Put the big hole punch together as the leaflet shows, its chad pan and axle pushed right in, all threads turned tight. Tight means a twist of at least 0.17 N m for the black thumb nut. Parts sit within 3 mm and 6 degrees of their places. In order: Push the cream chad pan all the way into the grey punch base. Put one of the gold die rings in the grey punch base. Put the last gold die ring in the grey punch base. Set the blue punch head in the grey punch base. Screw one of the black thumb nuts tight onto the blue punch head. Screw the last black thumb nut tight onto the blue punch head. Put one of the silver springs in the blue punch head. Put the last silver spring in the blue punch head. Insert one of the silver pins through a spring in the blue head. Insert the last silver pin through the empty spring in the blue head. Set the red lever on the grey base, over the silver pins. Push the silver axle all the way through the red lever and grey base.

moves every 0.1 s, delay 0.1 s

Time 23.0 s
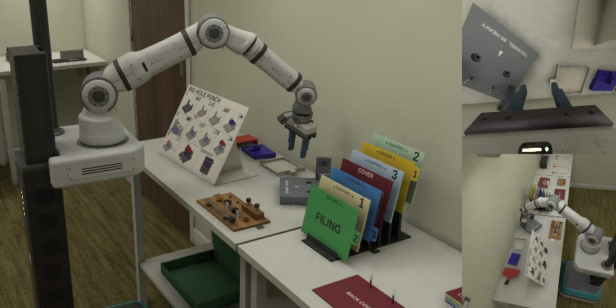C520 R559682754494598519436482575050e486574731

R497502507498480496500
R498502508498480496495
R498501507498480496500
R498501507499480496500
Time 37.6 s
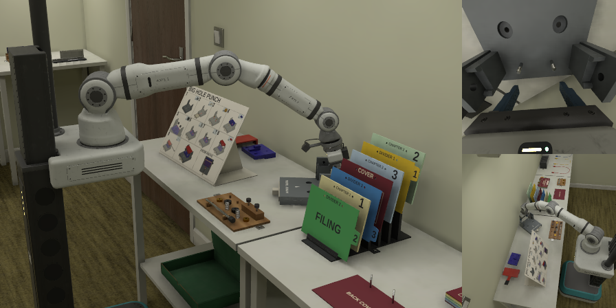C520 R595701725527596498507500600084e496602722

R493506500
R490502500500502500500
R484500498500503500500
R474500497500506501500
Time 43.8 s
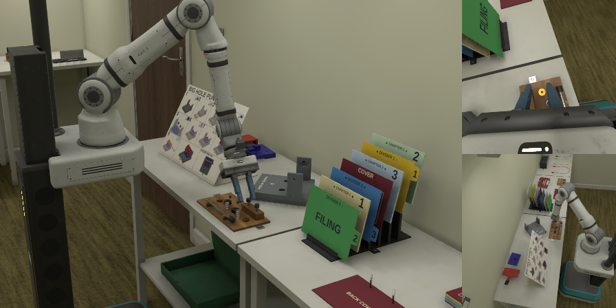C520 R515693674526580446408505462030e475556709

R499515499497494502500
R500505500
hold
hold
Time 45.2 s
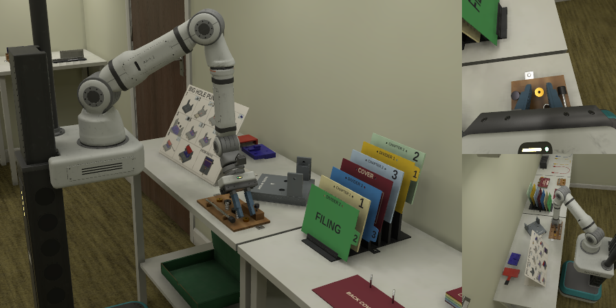C520 R515705673528579445410501455030e483568707

R500503500
hold
hold
R500499500500500500484
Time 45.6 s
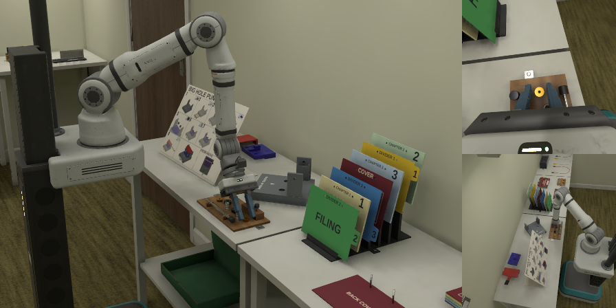C520 R515707673528579445411501455030e484569707

hold
hold
hold
hold
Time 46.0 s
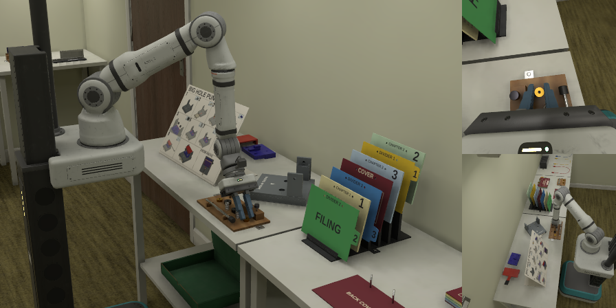C520 R515707673528579445411501455018e484569707

hold
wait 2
R500487501500498499500
R501472502500496499500
R502456508501492498500
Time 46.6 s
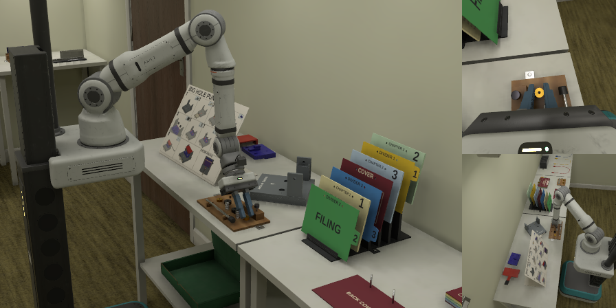C520 R515704673530578446411501454017e483568707

R503451516501488498500
R504458529501484499500
R505472540500482500500
R506490547500481502500
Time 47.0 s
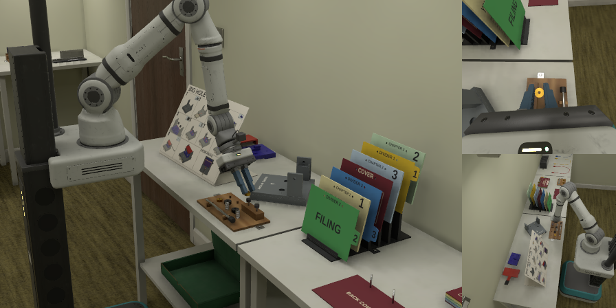C520 R516686682540578453421503439017e472552710

R509502549500480503500
R516508549501480503500
R525509548501480502500
R535510544500482501500
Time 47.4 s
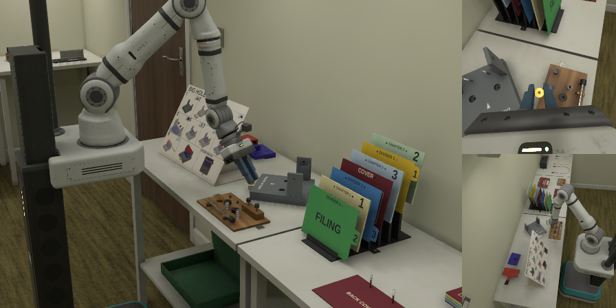C520 R522687702549580465441501420017e470550720

R543510539500483499500
R548511533500484497500
R547512528500486497500
R535517519500490498500
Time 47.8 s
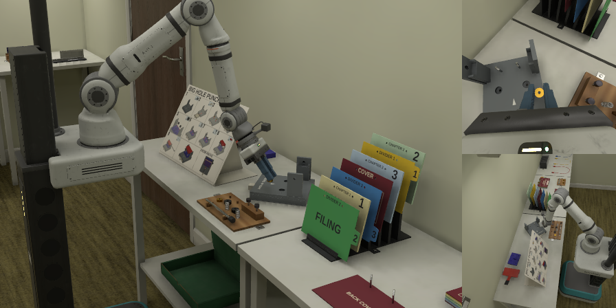C520 R539691717557579477461501408017e475556727

R521519511500493499500
R509513504
R503504501
hold
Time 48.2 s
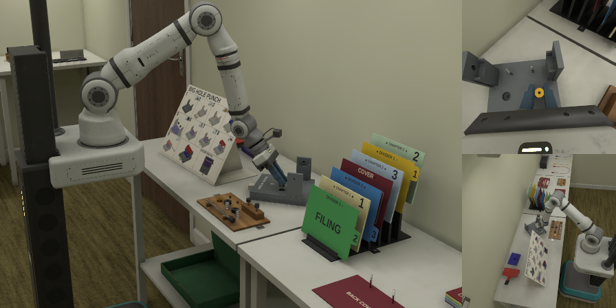C520 R547697721560578481469501405017e481564728

hold
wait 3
R501506499
R501512499499500500500
R501512499
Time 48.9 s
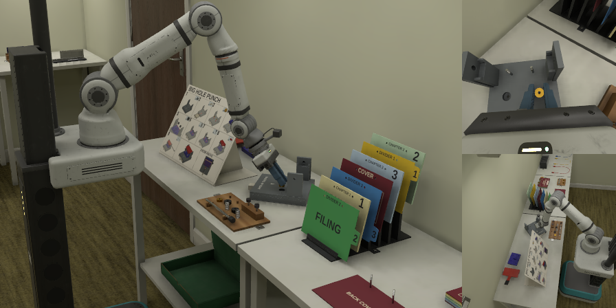C520 R547698721559578481469501405017e482566728

R501507500
R500503500
hold
hold
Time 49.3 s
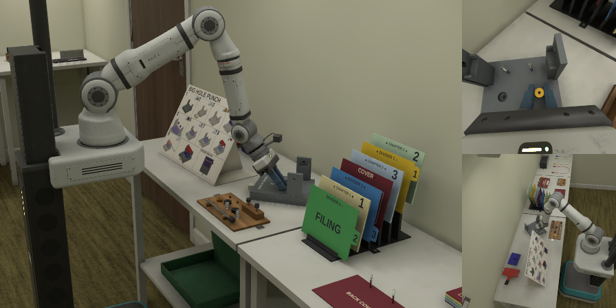C520 R547701721560578481469500405017e483568728

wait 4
R500500500500500500510
R500500500500500500508
hold
hold
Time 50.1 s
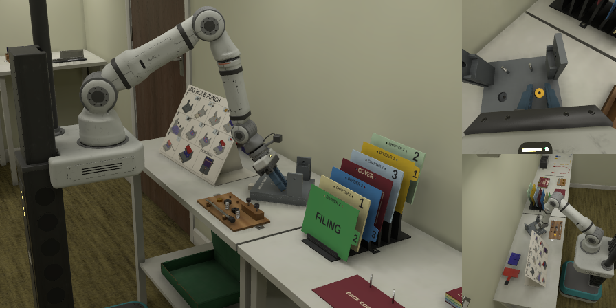C520 R547701721559578481469500405028e483568728

hold
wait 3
R493488498502505499500
R484478496503511498500
R472477494504515498500
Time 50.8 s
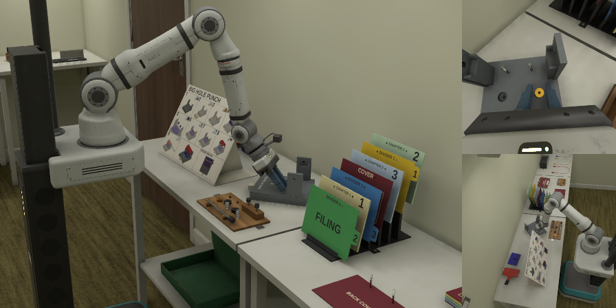C520 R547700720559578480467501406025e482567728

R462485493503517500503
R457491491503518501500
R455494490502519501500
R453497490501519501500
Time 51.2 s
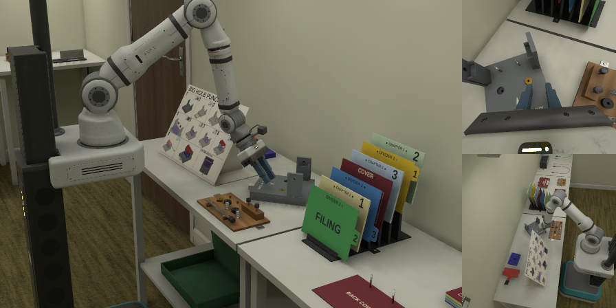C520 R533693718555579471446506416029e476558731

R453499490500519502500
R452500490500519502500
R451501490499519501500
R450504490497518502500
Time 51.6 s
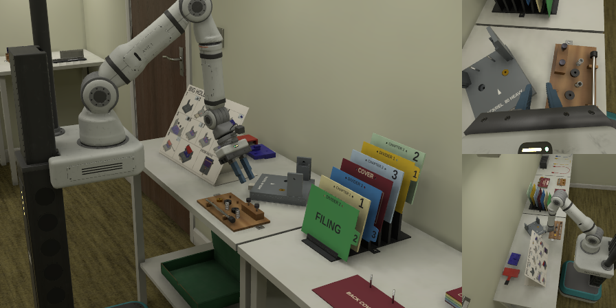C520 R514692714544580459426506433028e472554735

R453507490496517502500
R466512493496514502500
R480516495497509502500
R492513498499504501500
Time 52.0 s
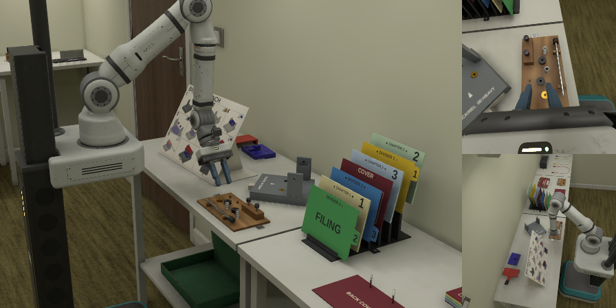C520 R495696711531579446412502453028e474559742

hold
hold
hold
hold
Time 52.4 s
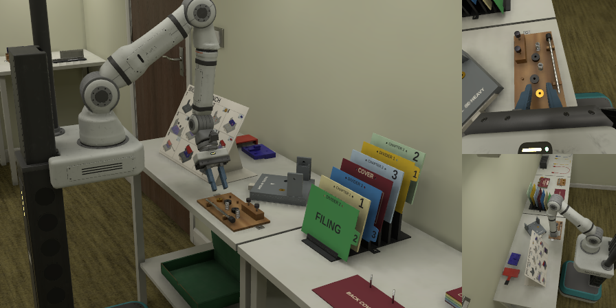C520 R494699710529579446411502455028e475560742

hold
hold
R500508500
R500515501500500501500
R501517501
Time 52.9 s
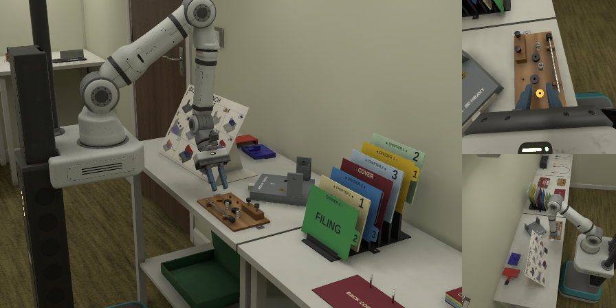C520 R494699710529579446411502455028e475561742

R501514501
R500512500
R500510500
R500506500
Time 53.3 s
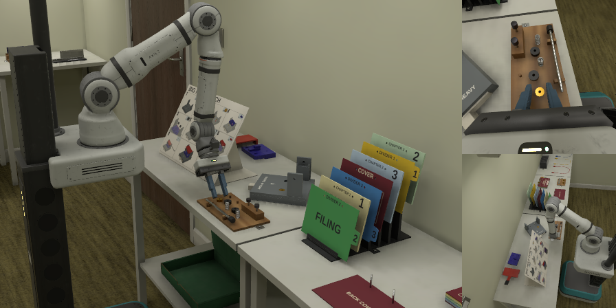C520 R494706711528579445411501455028e479567743

hold
hold
R500500500500500500485
R500500500
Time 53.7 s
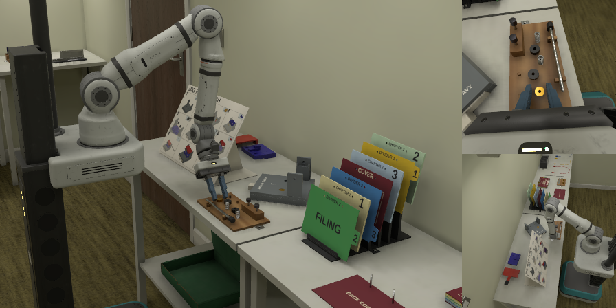C520 R494707711528579445411501455028e480569744

hold
hold
hold
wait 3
R502488501500497500500
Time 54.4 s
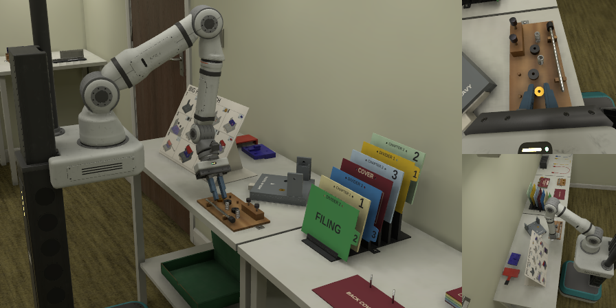C520 R494707711528579445411501455019e480569744

R507477503500493500500
R517472508500488499500
R527477513500484500500
R536483518500481500500
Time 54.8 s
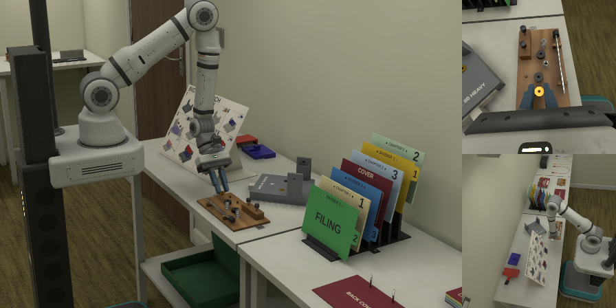C520 R497700712533579448415501447019e476562742

R539488520500481500500
R539492520500481499500
R540494520500481499500
R540496521500481500500
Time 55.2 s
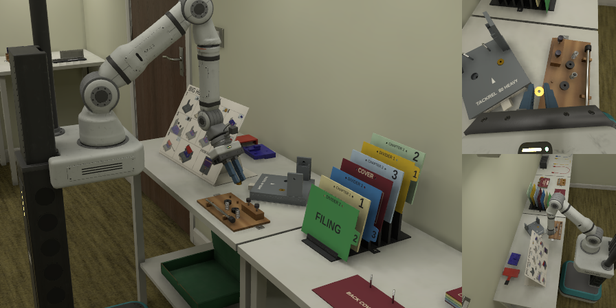C520 R512695720546578458432501427019e473557740

R539498521500481500500
R538499521500481500500
R538499521501481500500
R539499521501481500500
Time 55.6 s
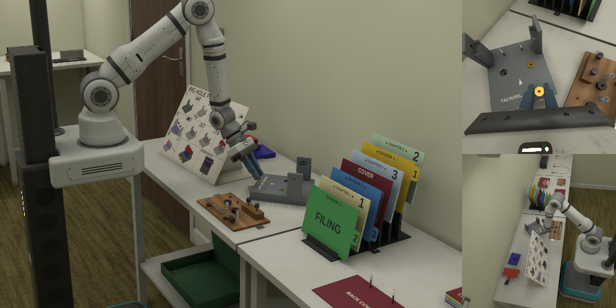C520 R528693728555578471454500411019e474558739

R539499521501481499500
R538501521500481499500
R536503520500482500500
R528508516500485500500
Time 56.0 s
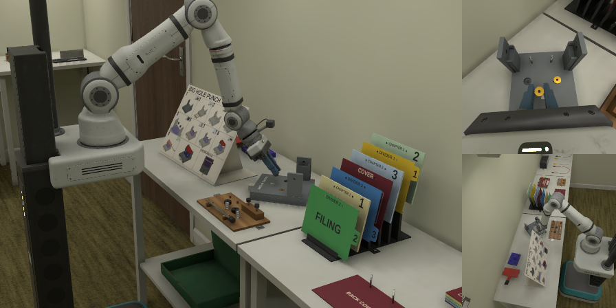C520 R544693736561578487478500402019e477561736

R518512511501490500500
R508510505501495499500
hold
hold
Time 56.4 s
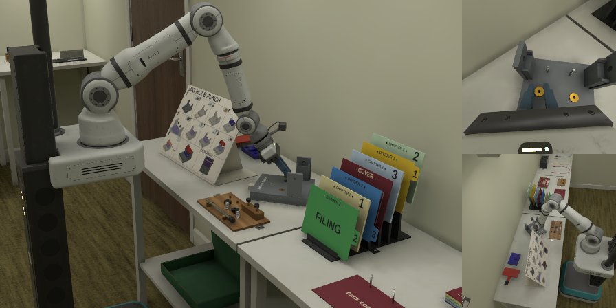C520 R553697741562578496494500400019e481566735

R500499500500500500500
hold
hold
hold
